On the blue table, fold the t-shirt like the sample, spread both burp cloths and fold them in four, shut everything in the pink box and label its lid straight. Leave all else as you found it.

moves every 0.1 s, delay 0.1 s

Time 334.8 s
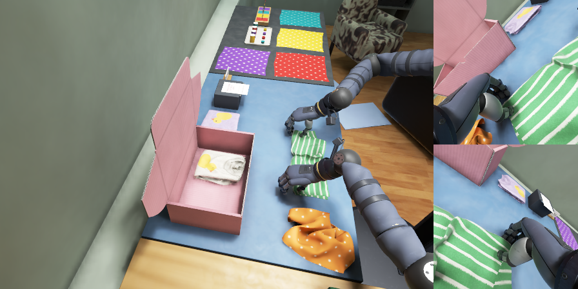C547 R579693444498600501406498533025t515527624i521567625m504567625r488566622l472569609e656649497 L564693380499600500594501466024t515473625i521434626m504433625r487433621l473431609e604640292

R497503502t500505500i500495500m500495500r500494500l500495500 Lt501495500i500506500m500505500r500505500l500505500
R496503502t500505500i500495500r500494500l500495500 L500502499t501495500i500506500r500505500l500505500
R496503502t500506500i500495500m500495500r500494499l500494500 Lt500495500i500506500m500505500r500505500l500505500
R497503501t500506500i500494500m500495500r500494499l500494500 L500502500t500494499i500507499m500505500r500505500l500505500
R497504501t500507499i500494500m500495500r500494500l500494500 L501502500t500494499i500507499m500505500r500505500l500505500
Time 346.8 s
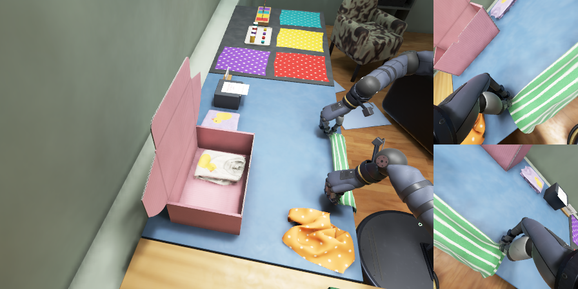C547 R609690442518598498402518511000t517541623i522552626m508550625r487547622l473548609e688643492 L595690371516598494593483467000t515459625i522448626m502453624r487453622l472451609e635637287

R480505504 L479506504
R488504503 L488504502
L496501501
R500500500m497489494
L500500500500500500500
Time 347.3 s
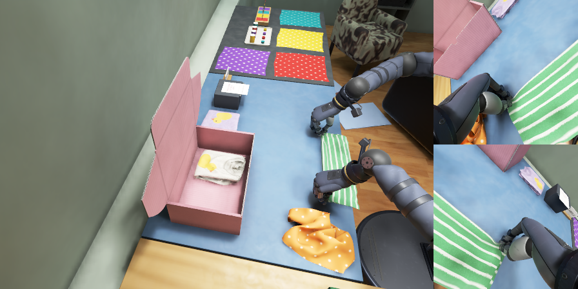C547 R603692444517598498402517511000t517541623i522552626m508550625r487547622l473548609e684643489 L588692372516599494593483467000t515459625i522448626m502453624r487453622l472451609e634637292

L500500499
hold
hold
hold
hold
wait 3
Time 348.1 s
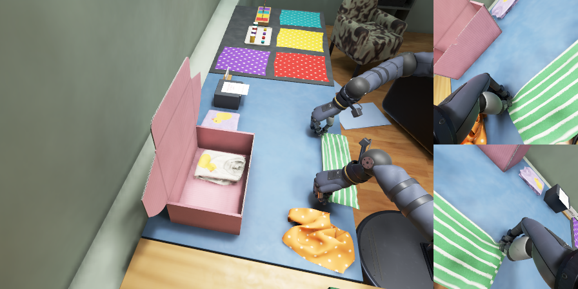C547 R603692443517598498402517511000t517541623i522552626m507551625r487547622l473548609e684643489 L588692372516598494593483467000t515459625i522448626m502453624r487453622l472451609e634637291

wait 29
Rt503533482i496477489m498490494l499501500 Lt505462479i496524488m502506496r500499500l500499500
Rt501519491i498490496m498497497r499507501l499505500 Lt503478489i498510496m502499499r500493501l500495500
Rt499498499i499505499m498509500r500514501l498517501 Lt500501498i499495499m501488501r499483502l499487501
Rt499487501i499511499m500512500r500516500l500516500 Lt499513500i499489499m500486501r500483500l499481501
Rt499485501i499513498m500514500l501512500 Lt499516501i499487499m501484502l500487500
R500500500i499510499m500508500r500506499l501506499 Lt500513501i499490499
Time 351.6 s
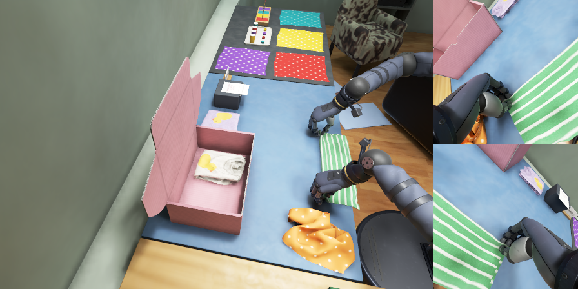C547 R603692444517598498402517511010t515535623i521560625m504560625r487562622l472564610e684643489 L588692372516598494593483467009t515465624i521440625m503440624r487437622l471435610e634637291

Rt500496500i500503500 Lt500504500i500497500m501497500
Ll501499499
Rm500499500 Lm500501500
hold
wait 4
R500492500500500501500 L500493500500500501500
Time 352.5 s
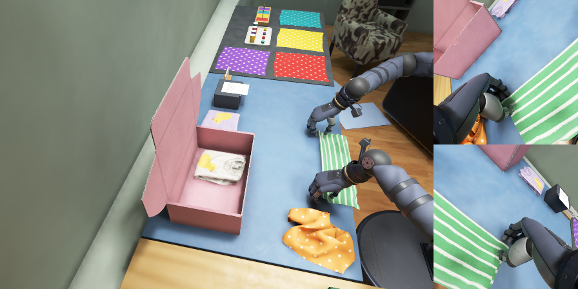C547 R603692444517598498402517511022t515528624i521565625m504565625r487566621l472568609e684643489 L588692372516598494593483467023t515472624i521434625m504434625r487434622l473432609e634637291

R499484500500500502500 L499485501501500502500
R499481501501500502500 L499481500501500502500
R500483501501500502500 L499483500501500502500e497490498
R500490501 L499489500
hold
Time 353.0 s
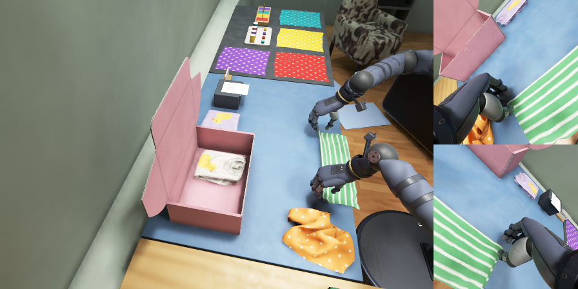C547 R602684444514599499402514511022t515528624i521565625m504565625r487566621l472568609e684641491 L588684372513599495593486467023t515472624i521434625m504434625r487434622l473432609e633634290

R499499500
hold
hold
hold
R509495495500499505500t500491500i500510500m500510500r500510500l500510500 L502495504501506501500t500507500i500493500m500493500r500493500l500493500
R518489490501499510500t500483500i500517500m500516500r500516500l500516500 L503491508501513502500
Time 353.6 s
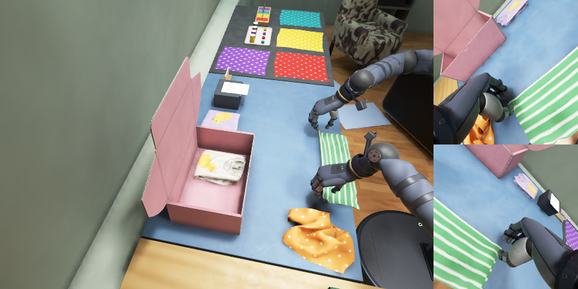C547 R602684444514599499402514511022t515528624i521565625m504565625r487566621l472568609e684641491 L588684372513599496593486467023t515472624i521434625m504434625r487434622l473432609e633633290

R522487488501500512500m500515500r500515500 L504489510501516503500i500495500m500495500
R521489487501500511500l501507500 L505490511502516503500
R520492486501499511500t500497500 L504492511502515502500
R519494485501499511500 L503493511502515502500
R519496485501499511500 L504495511502516503500
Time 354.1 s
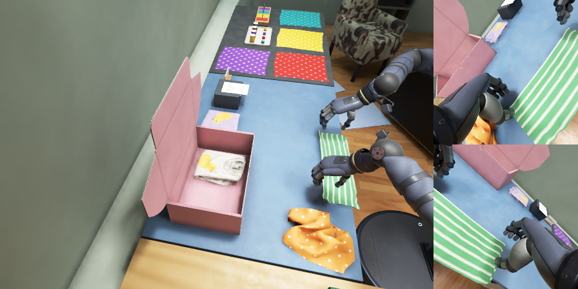C547 R611678438493600501401493510056t515511624i521582625m504582625r487583621l473585609e693642495 L589679377508600495582491443036t515479624i521428625m504428625r487427622l473425609e633632289

R520497485501499511500e511506501 L505496511502516502500
R520500483501500511500e510508500 L505498512502515501500
R520502482501500511500 L504499513501515501500
R521503480501500511500 L504501513501516501500
R522504479501500510500 L504501512502516501500
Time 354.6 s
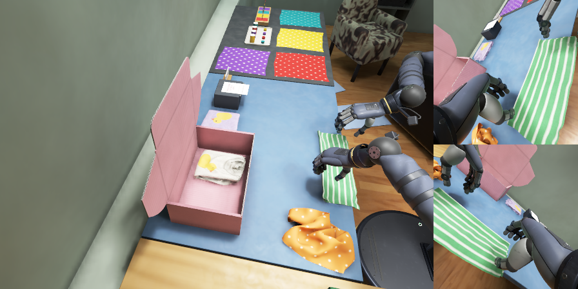C547 R621677429472596502404472509056t515511624i521582625m504582625r487583621l473585610e699647496 L591678384503600496561495421036t515479624i521428625m504428625r487427622l473425609e632631291

R522505478501500510500 L504501513502515501500
R520506478501500511500 L504501513502515500500
R517507478501500511500 L505501514501516500500
R514508479501500511500e504520486 L505502514501516501500
R509508481501500511500 L504502514502516501500e496499512
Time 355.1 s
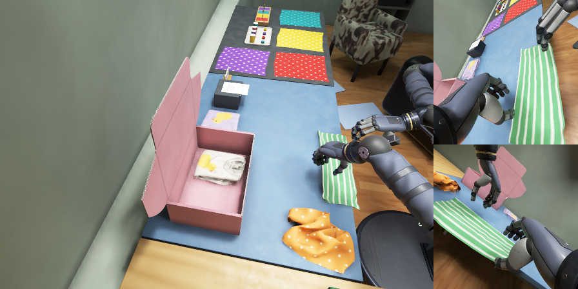C547 R632679417453588504412453508056t515511624i521582625m504582625r487583621l473585610e704658489 L594678391501600498535498406036t515479624i521428625m504428625r487427622l473425609e631632295

R505509482501500511500 L504502514502515500500
R502512483501500511500 L505503515501515500500
R501515484501501510500 L506505515501516500500
R499519485501501510500 L505506515501516500500
R499522484501501511500 L505507515501516500500
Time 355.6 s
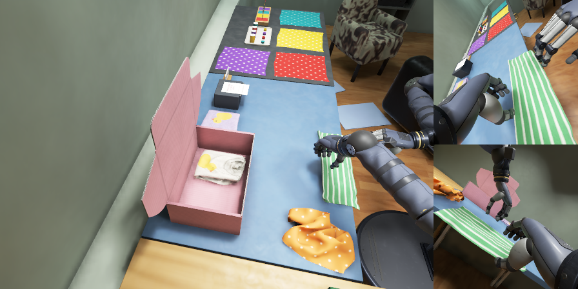C547 R634685408436577506423436508056t515511624i521582625m504582625r487583621l473585610e706668481 L596680399500600501506501400036t515479624i521428625m504428625r487427622l473425609e629633303

R499524484501500511500 L505509516500516500500
R499523485501500510500e499512483 L505509515500514500500
R499515491501500506500 L504505510501509500500
hold
hold
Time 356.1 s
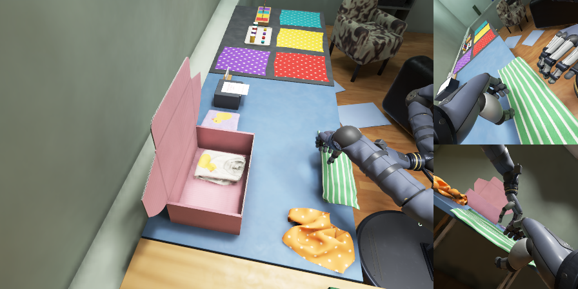C547 R633695400424564508436423507056t515511624i521582625m504582625r487583621l473585610e707675473 L599684407501600502480502402036t515479624i521428625m504428625r487427622l473425609e629636314

hold
hold
hold
hold
R499500501
hold
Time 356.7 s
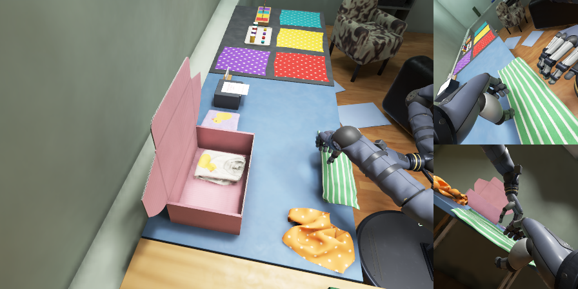C547 R633696400424564508436423507056t515511624i521582625m504582625r487583621l473585610e707675473 L599684407501600502480502402036t515479624i521428625m504428625r487427622l473425609e629636314

hold
hold
R497503499500502500500t500505500i500498500m500499500r500496500l500496500 L498507500
R493505499500503500500t501517499i500492500m500496500 L497514501499500501500
R491504500500503500500t500505500i500498500m500499500 L498515502
R490503501500502500500t501516497i499491499m500494499 L499511502
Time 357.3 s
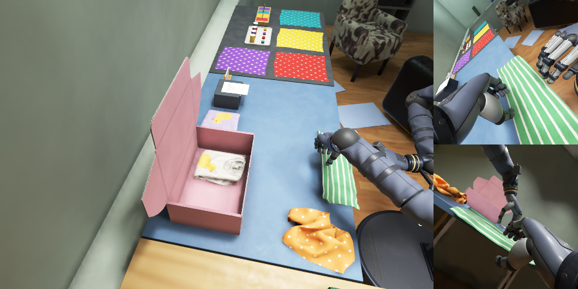C547 R631697400424564510436423508048t515517624i521579625m504581625r487580621l473581610e706676471 L598687407500600502480502402036t515479624i521428625m504428625r487427622l473425609e629637315

R489501501t499494501i500501500m500498500 L500508500
R489500502 L500506500
R488500502m500501501 L500505500
R487500503t500496500 L500504500
R486499503 L500504500
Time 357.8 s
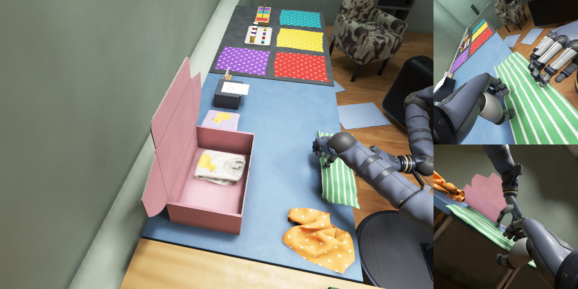C547 R625698401424564511436423510046t515517625i521578625m504578625r487579621l473581610e704676470 L598691407500600501480501402036t515479624i521428625m504428625r487427622l473425609e630639316

R485499503e491496500 L500503500
R484500504e490496500 L500502500
R485500504e492496500 Lm499499500
R491500502
Lm500499500
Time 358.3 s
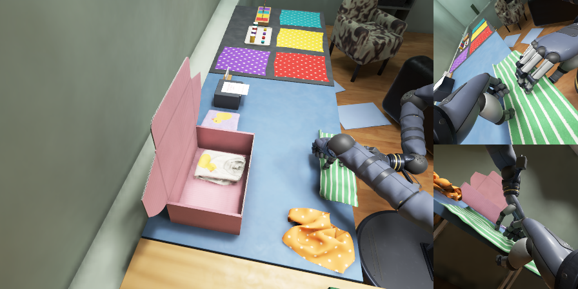C547 R617697403424564511436423510048t515515624i521578625m504578626r487579621l473581610e700674470 L597693407500600501480501402036t515479624i521428625m504428625r487427622l473425609e630640316

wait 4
Lm500499501
hold
hold
R501494500
R501489500
R500486500
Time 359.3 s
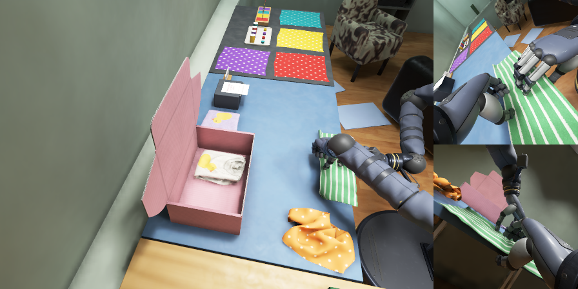C547 R616697403424564511436423509048t515515624i521578625m504578626r487579621l473581610e699674470 L598693407500600501480501402036t515479624i521428625m504427626r487427622l473425609e630640316

R500486500 Lm500500499
R500487500
R500488500
R500492500
hold
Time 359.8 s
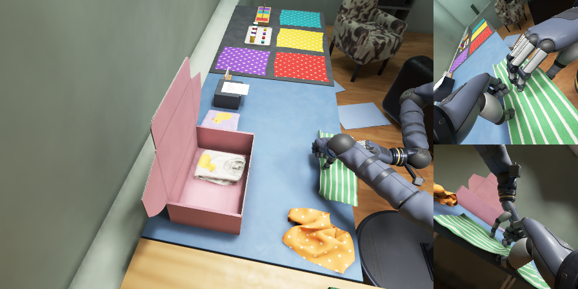C547 R616689403424564511436424510048t515515624i521578625m504578626r487579621l473581610e699673471 L598693407500600501480501402036t515479624i521428625m504427625r487427622l473425609e630640316

hold
hold
R501501500t500505500i500495500m500495500r500495500l500497500
R502502500
R502503500t500505500i500495500m500495500r500495500l500497500
R502503500t500504500i500495500m500494500r500495500l500497500
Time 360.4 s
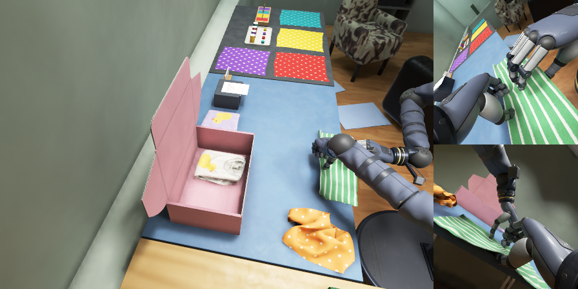C547 R617689403424564511436423510039t515519624i521574625m504574626r487575621l473578610e699673471 L598693407500600501480501402036t515479624i521428625m504427625r487427622l473425609e630640316

R502502499t500504500i500496500m500495500r500495500l500497500
R502502500t500504500i500495500m500494500r500495500l500497500
R502502500t500504500i500496500m500494500r500495500l500497500
R502502500t500504500i500496500m500494500r500495500l500496500
R502502500t500504500i500496500m500494500r500495500l500496500
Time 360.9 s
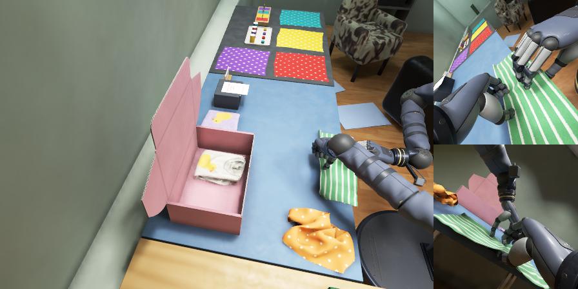C547 R618691403424564511436423509026t515525624i521567625m504565626r487567621l473573610e700673471 L598693407500600501480501402036t515479624i521428625m504427625r487427622l473425609e630640316

R502503500t500504500i500496500m500494500r500495500l500496500e498499501
R503503500t500504500i500495500m500494500r500495500l500495500
R502502500t500505500i500495500m500494500r500495500l500495500
R502502500t500505500i500495500m500494500r500495500l500494500
R502502500t500505500i500495500m500494499r500495500l500494500
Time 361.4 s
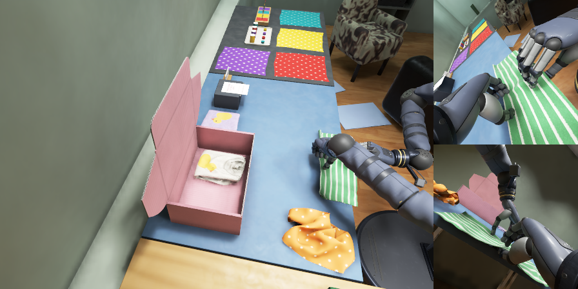C547 R619692403424564511436423510011t515531624i521560625m504555626r487559621l472566610e700673471 L598693407500600501480501402036t515479624i521428625m504427625r487427622l473425609e630640316

R502502500t500505500i500495500m500494499r500495500l500494500
R502502500t500505500i500495500m500494500r500495500l500494500
R502502499t500505500i500495500r500495500l500494500
R502502499t500506500i500494500r500495500l500494500
Rt500508499i500494499r500495500l500494500
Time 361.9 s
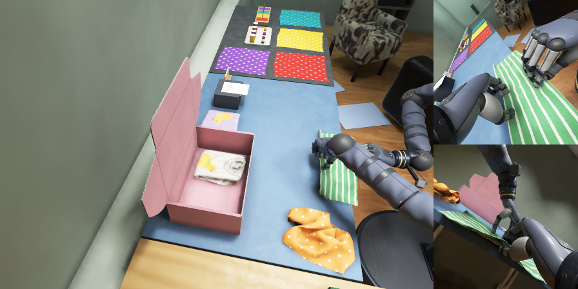C547 R620693403424564511436423509001t515536625i521553626m504549627r487551622l472556610e700673471 L598693407500600501480501402036t515479624i521428625m504427625r487427622l473425609e630640316

R501501500t500509499i500494498l501494499
Rt501520493i499490496m500493496
Rt503534485i498483493m501489494
Rt505543476i497477489m502486492l500499500
hold
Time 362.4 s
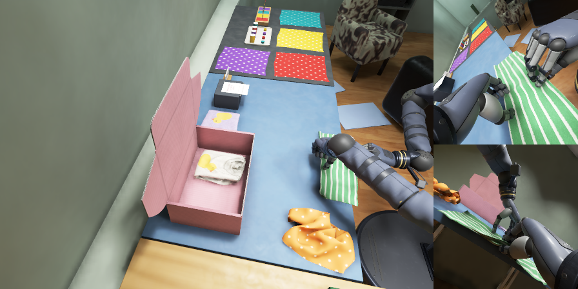C547 R620693403424564511436423510000t515538626i520550626m504550627r487547622l473549609e701674471 L598693407500600501480501402036t515479624i521428625m504427625r487427622l473425609e630640316

hold
hold
Rm503489493 L500501500
L500502500
hold
L500502500
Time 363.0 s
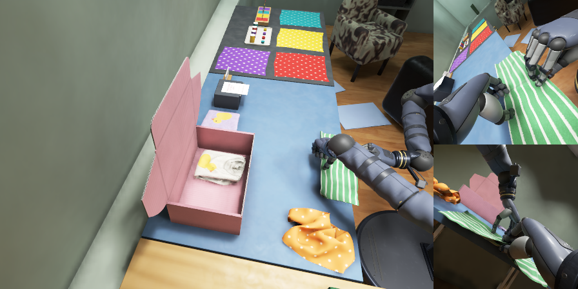C547 R620693403424564511436423509000t515540625i521550626m504548626r487547622l473549609e701674471 L598693407500600501480501402036t515479624i521428625m504427625r487427622l473425609e630640316

hold
Rm501487493 L501502500
L501503500t501499500
L500503500
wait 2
Lt500495500i500505500m500504500r500506500l500505500
hold
Li500505500m500504500r500506500l500505500
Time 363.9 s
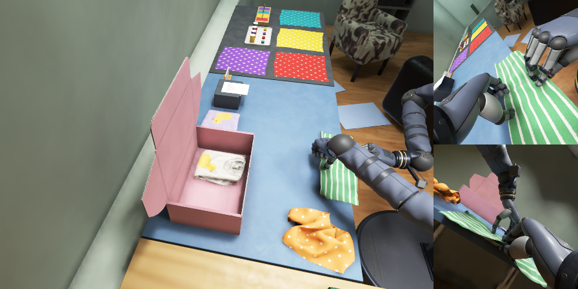C547 R620693403424564511436423510000t516540625i521550626m504548626r487547622l473549609e701674471 L598693408500600501480501402035t515478624i521429625m504428625r487429622l473426609e630640317

Lt500496500i500506500m500504500r500506500l500505500
Lt500496500i500506500m500504500r500506500l500505500
Lt500496500i500506499m500504500r500506500l500505500
Lt500495500i500506499m500504500r500506500l500504500
Lt500495500i500506500m500504500r500506500l500504500
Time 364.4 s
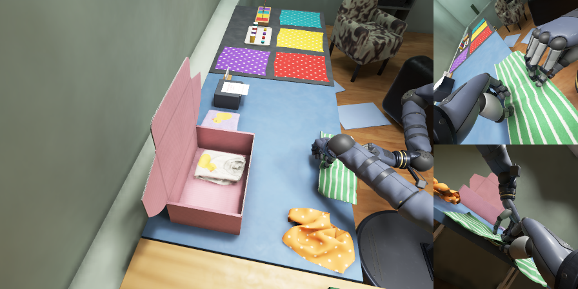C547 R620693403424564511436423510000t516540625i521550626m504548626r487547622l473549609e701674471 L598693408500600501480501402023t515473624i521437626m504435625r487439622l473435609e630640317

L500504500t500495500m500504500r500506499l500504500
Lt500494500i500505500m500504500r500506499l500504500
Lt500494500i500506500m500504501r500506500l500504500
L500503499t500494500i500506500m500504501r500505500l500504500
Lt500493499i500507499m500505500r500505500l500504500
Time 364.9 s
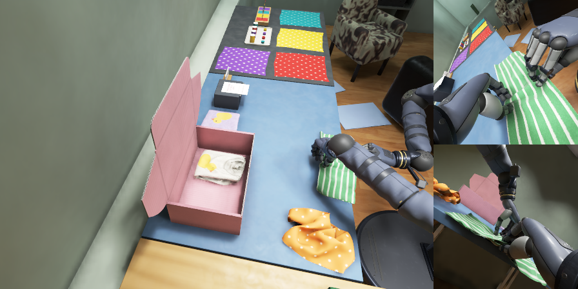C547 R620693403424564511436423510000t516540625i521550626m504548626r487547622l473549609e701674471 L598693408500600501480501402011t515469625i521443626m504441625r487448622l473441609e630640317

Lt500493499i500508498m500506499l500504500
Lt500493499m500506499l500504500
Lt501497500m500505500l500505500
L500504500t501499500m500506500l500505500
Lt501496499i499503499m500504499
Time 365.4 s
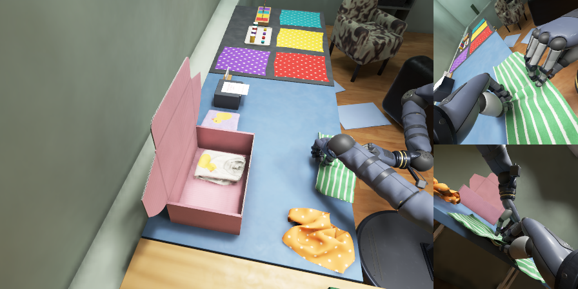C547 R620693403424564511436423510000t516540625i521550626m504548626r487547622l473549609e701674471 L598693408500600501480501402001t514464625i522449626m504447626r487453622l472448609e630640317

L500503499t502481494i498509497m500505497
Lt504467486i497516493m501508495
Lt506458477i497523488m501511493
Lt506458477m501512493
Li494522489
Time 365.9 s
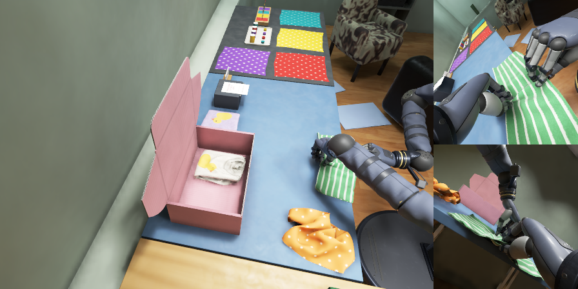C547 R620693403424564511436423510000t516540625i521550626m504548626r487547622l473549609e701674471 L598693408500600501480501402000t515462625i524450626m503449626r487453622l472451609e630640317

hold
L499503500
Lt507460478i496524488m503511495
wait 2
L499504500t507459478m503512494
hold
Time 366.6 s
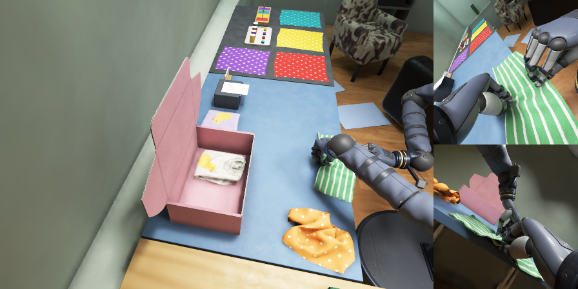C547 R620693403424564511437423510000t516540625i521550626m504548626r487547622l473549609e701674471 L598693408500600501480501402000t514461624i522449626m502450626r487453622l472451609e630640317

hold
L500504499
hold
L500504499
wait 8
R498488500501500502500 L498492499
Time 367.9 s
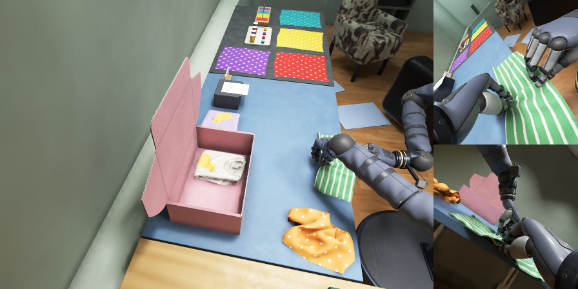C547 R620693403424564511437423510000t516540625i521551626m504548626r487547622l473549609e701674471 L598693408500600502480501402000t515460625i523449626m508449626r487453622l472451609e630640317

R496476500501500504500 L495479499499500499500
R495471500501500504500 L493471500
R496471499501500504500e491494502 L494470499499500500500
R495472498501500505500e489494500 L494471498
R494472497500500505500e490496498 L493472497
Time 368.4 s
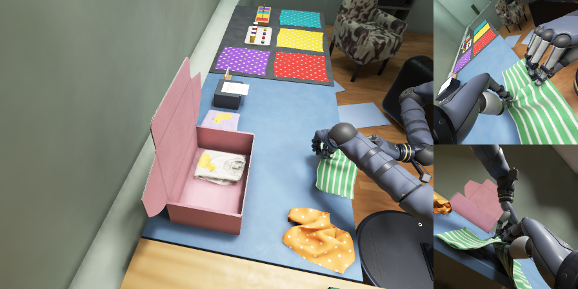C547 R618680403420559512442419508000t516540625i521551626m504548626r487547622l473549609e698672472 L595681407500600500480500402000t515460625i523449626m508449626r487453622l472451609e628635317

R493472495500500504500e489498496 L492472495
R493473494501500504500e488498494 L492472494
R493473492501500505500e487497493 L492472493
R493474491501500505500 L492473492
R492474490500500504500 L492474490
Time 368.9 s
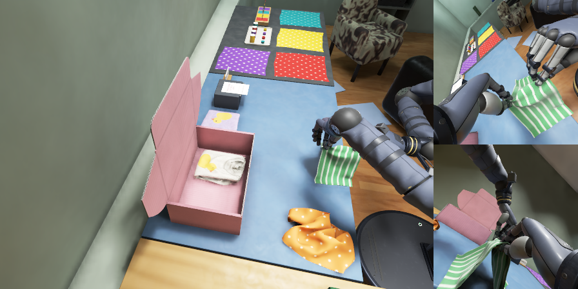C547 R614665400415552513449415507000t516540625i521550626m504548626r487547622l473549609e692670470 L591666404500600500480500402000t515460625i523449626m508449626r487453622l472451609e626627316

R492475489500500503500 L492475489
R492475487 L492475487
R492476486500500501500e481496486 L492476486
R492476484500500502500e480495484 L491477484
R492479484 L492478484
